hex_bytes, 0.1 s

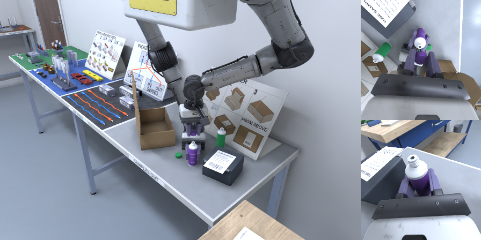R 50 639 846, -7 18 -98, -100 0 7, 33. L 48 527 848, 0 100 0, -99 0 -15, 26. Base. Camera 688, 0 49 87, 100 0 0

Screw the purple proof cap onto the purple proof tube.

800800800800800800B2E8077FF81381680D7F3C23800800800
